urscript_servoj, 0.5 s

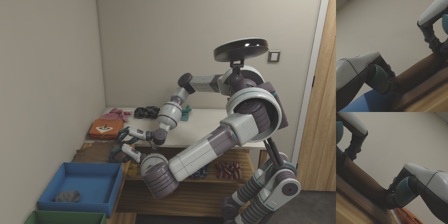R joints 98 51 -115 110 -49 -70 119, 783 -180 880, 87 3 -49, 48 16 86, 2, tips 24 38 153, 30 60 154, 5 62 156. L joints 92 33 -108 108 -40 -85 108, 772 17 877, 87 2 -50, -50 8 -86, 0, tips 21 -41 153, 31 -61 155, 6 -60 154. Torso joints 446. Base. Camera 319 1459 1815, 9 -91 -41, -100 -10 0
servoj([1.7182, 0.8906, -2.0005, 1.9227, -0.8507, -1.2301, 2.0721]) # right
rq_move(251) # right
set_thumb([0.024, 0.038, 0.153]) # right
set_index([0.030, 0.060, 0.154]) # right
set_middle([0.005, 0.062, 0.156]) # right
servoj([1.6116, 0.5767, -1.8789, 1.8818, -0.7030, -1.4847, 1.8805]) # left
rq_move(255) # left
set_thumb([0.021, -0.041, 0.153]) # left
set_index([0.031, -0.061, 0.155]) # left
set_middle([0.006, -0.060, 0.154]) # left
set_torso([0.446])
set_base([0.000, 0.000, 0.0000])

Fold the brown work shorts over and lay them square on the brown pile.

servoj([1.7016, 0.9002, -2.0144, 1.9478, -0.8695, -1.2581, 2.0665]) # right
rq_move(254) # right
set_thumb([0.025, 0.071, 0.141]) # right
set_index([0.028, 0.039, 0.144]) # right
set_middle([0.007, 0.049, 0.148]) # right
servoj([1.5932, 0.5776, -1.8893, 1.9027, -0.7204, -1.5154, 1.8720]) # left
set_thumb([0.026, -0.074, 0.140]) # left
set_index([0.029, -0.040, 0.145]) # left
set_middle([0.007, -0.050, 0.149]) # left
set_torso([0.445])
set_base([0.000, 0.000, -0.0002])
